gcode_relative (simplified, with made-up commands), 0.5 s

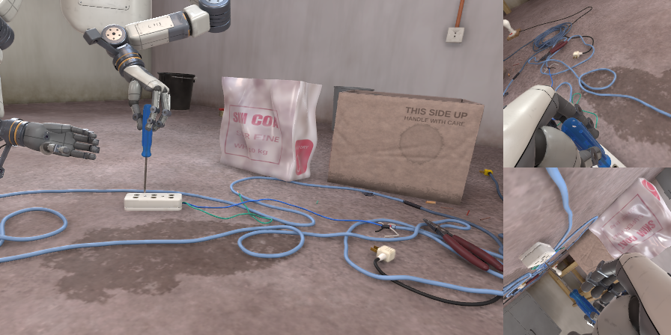R 391 -25 122, 74 67 3, -64 72 -28, 50, tips 15 14 124, 21 79 125, 4 79 125, -12 80 122, -27 82 109. L 430 123 197, 27 -6 -96, -50 -86 -8, 10, tips 15 -34 123, 21 -57 126, 3 -61 125, -13 -52 122, -28 -55 109. Camera 1246 157 329, -93 25 -26, 24 97 7

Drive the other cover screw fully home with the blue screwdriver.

T1 G91 G1 X0.0 Y-0.1 Z0.0 A0.0 B0.0 C0.0 S49.9
T2 G91 G1 X-1.2 Y1.3 Z-1.9 A-0.2 B0.1 C31.2 S0.5
